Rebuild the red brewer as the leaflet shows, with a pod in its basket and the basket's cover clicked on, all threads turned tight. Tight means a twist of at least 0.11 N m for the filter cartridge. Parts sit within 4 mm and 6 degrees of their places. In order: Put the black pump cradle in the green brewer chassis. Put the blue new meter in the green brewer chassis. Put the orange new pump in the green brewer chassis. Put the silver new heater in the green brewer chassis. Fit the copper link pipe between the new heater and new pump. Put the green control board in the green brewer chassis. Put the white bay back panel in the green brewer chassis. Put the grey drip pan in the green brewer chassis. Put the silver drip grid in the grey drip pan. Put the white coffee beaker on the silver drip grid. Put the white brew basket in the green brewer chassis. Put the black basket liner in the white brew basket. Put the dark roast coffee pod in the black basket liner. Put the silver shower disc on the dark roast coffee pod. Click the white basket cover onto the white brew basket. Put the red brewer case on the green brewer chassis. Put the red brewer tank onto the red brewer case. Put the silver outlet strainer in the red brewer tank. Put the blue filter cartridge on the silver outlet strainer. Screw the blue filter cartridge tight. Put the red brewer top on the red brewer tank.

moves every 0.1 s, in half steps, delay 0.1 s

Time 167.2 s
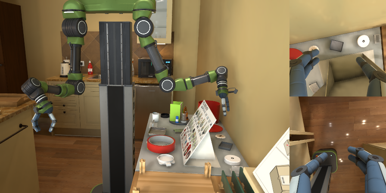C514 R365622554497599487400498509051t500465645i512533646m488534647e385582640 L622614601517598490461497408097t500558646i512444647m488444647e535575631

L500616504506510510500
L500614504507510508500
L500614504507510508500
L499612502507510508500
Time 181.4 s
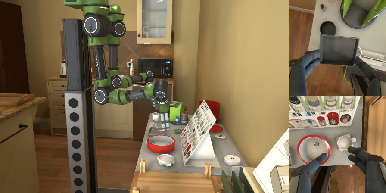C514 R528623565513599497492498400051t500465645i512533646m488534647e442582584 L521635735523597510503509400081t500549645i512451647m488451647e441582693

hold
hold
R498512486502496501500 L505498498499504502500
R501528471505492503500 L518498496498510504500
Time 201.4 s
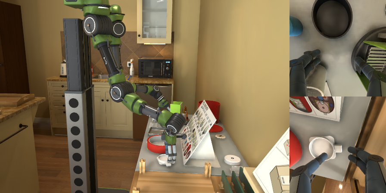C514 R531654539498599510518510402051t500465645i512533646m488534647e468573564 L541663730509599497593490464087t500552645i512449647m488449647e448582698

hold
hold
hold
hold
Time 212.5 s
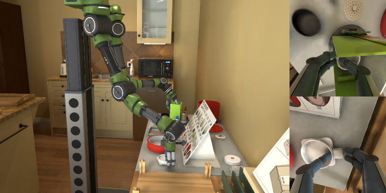C514 R530663540498599510516511402031t500475646i512524647m488523647e470572562 L558645725512599492589486457000t500509646i512492646m488492647e457582702

Rt500505500i500495500m500494500 Lm500497500
Rt500500499i500495500m500499500
Rt500503499i500498499m500497499 Lt500501500i500499500m500498500
Rt500508497i500495498m500493497 Lt500501500i500499500
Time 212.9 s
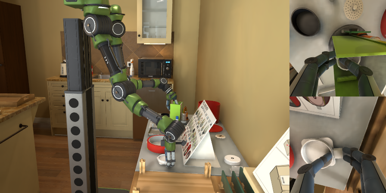C514 R530663540498599510516511402026t500477646i512520647m488520647e470572562 L558645725512599492589486457005t500512645i512490646m488489647e457582702

Rt500514495i500493497m500490496 Li500498500
R497492501t500515495i500491497m500489496 L499494502t500501501
R497482501 L497484501
R497462501499500497500t500513496 L497460501
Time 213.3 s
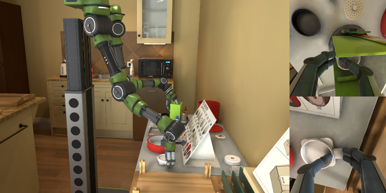C514 R530663540498599510516511402023t500479645i512519646m488519647e470572562 L558645725512599492589486457008t500513645i512488646m488488647e457582702

R497436501496502494500 L496430500500502500500
R496414504491504487500 L495404493502506501500
R495400511482508478500 L491386482501514503500
R490394520478506469500 L487392464501522503500
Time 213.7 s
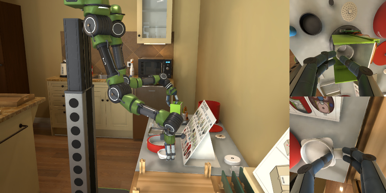C514 R530651540505600506515505401023t500479645i512519646m488519647e461577569 L558631723511599492588486454008t500513646i512488646m488488647e457582701

R487386525474502462500 L482410448503532504500
R486384531475496461500 L474440435504540504500
R487386534475490461500 L473468430504546504500
R487404534475482465500 L472486427504548506500
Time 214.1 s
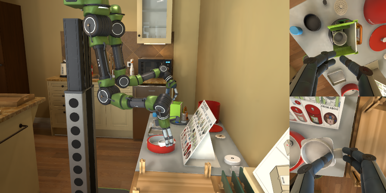C514 R529634544523597493514489402023t500479645i512519646m488519647e449581578 L555620715508599493579489439008t500513646i512488646m488488647e457582701

R488430532475472469500 L473496426504548506500
R490458533473466477500 L473498426503546504500
R491480531474462485500 L473500426503546504500
R492492529473460491500 L473500426504546502500
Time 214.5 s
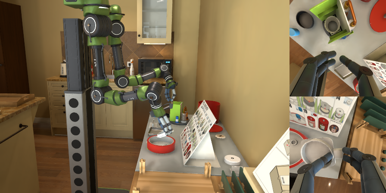C514 R528623549541590484526472408023t500479645i512519646m488519647e438582585 L550619703504600494559493420008t500513646i512488646m488488647e456582700

R490498529474458494500 L471498425505548503500
R491500527473458495500 L471498425505548503500
R489500526475458496500 L471498425505548503500
R492498525475458496500 L472506427504546502500
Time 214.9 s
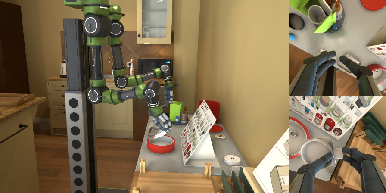C514 R527623554549585481547455424023t500479645i512519646m488519647e431582589 L545619689501600497532497405008t500513646i512488646m488488647e455582698

R492498525474458498500 L473520430504544502500
R493498523475458501500 L476530441504538500500
R493500523475456501500 L481534454503528499500
R493500523474456503500 L488528471502518501500
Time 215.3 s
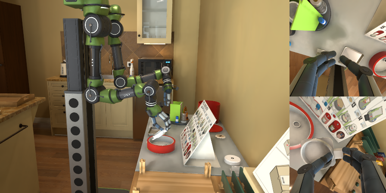C514 R526622558554582482563446445023t500479645i512519646m488519647e428582590 L541623679500600500510500400008t500513646i512488646m488488647e454582697

R493500523476456503500
R493498523476458503500 L496506494500504500500
R491498522477458506500 L498500499
R491498522477458506500
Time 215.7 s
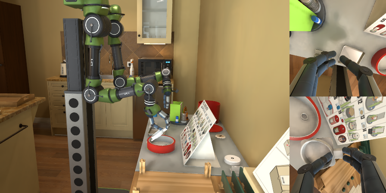C514 R525623562557581484574441467023t500479645i512519646m488519647e425582590 L541625677499600500506500400008t500513646i512488646m488488647e454582697

R493498523476456508500
R494498521476456508500
R494498521476456508500
R494498521478458509500
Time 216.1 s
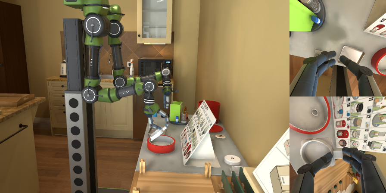C514 R524622566557581487582442499023t500479645i512519646m488519647e423582589 L541625677500600500506500400008t500513646i512488646m488488647e454582697

R494498521478458509500
R493498519482466509500
R494498512488478505500
hold
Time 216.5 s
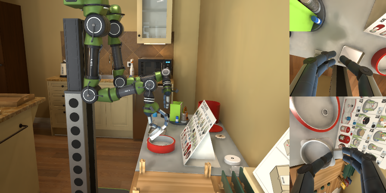C514 R523622569556583490582447521023t500479645i512519646m488519647e423582589 L541625677500600500506500400008t500513646i512488646m488488647e454582697

hold
hold
R498500508494486504500
R496498516485472508500
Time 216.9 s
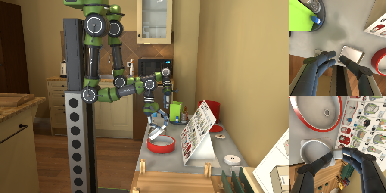C514 R523622569555583490582448524023t500479645i512519646m488519647e422582589 L541625677500600500506500400008t500513646i512488646m488488647e454582697

R495498522480462512500
R494498524478458513500
R494498526479458514500
R492498525479456514500
